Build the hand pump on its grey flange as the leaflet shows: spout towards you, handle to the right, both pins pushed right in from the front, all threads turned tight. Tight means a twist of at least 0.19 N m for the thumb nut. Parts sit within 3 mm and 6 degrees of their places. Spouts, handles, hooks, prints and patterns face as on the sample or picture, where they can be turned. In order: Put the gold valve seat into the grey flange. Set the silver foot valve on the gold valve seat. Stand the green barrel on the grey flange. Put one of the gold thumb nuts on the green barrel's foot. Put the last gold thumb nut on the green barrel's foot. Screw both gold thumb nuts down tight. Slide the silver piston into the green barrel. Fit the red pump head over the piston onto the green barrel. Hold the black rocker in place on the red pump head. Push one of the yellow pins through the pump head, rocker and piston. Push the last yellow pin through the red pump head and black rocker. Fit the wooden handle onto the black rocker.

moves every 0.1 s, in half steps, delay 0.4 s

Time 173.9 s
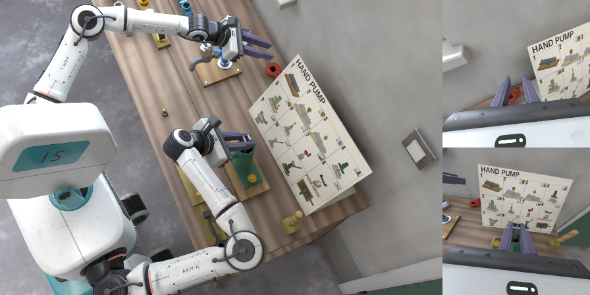C568 R527785370571564530539500408018e518741286 L549790448585552509510502400031e420734434

L512528503499486498500e525512486
L509544498499486498500
L509552498500484497500
L505556504500482497500e500584530
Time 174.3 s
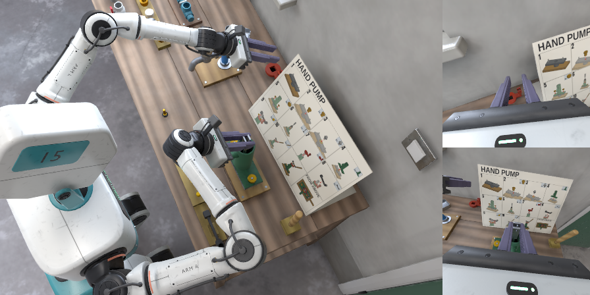C568 R527785370571564530539500408018e518741285 L553795449583552518519502402031e429729426

L507562502500484497500e505586519
L509572506500486497500
L511566504499490498500
L512546503
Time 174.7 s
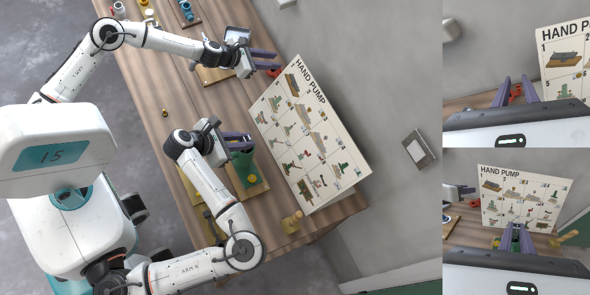C568 R527785370571564530539500408018e518741285 L555806449581551527531501405031e430743430

L510524503
hold
hold
hold
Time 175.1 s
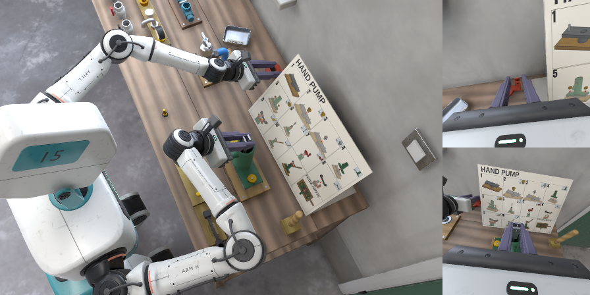C568 R527785370571564530539500408018e518741285 L557819450580551533538500407031e434756429

hold
hold
hold
R500498500500500500500
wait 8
